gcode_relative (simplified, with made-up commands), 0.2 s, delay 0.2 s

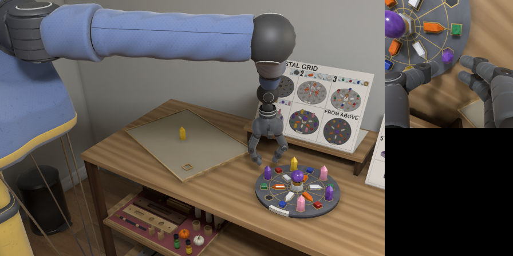R 700 -502 105, 0 0 -100, -60 80 0, 35, tips 0 -29 177, 15 28 178, -15 28 178. Base. Camera -412 -1238 981, 62 62 -48, 68 -73 -7

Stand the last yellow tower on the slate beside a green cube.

G91 G1 X2.4 Y41.4 Z19.8 A-0.1 B0.3 C1.6 S35.9
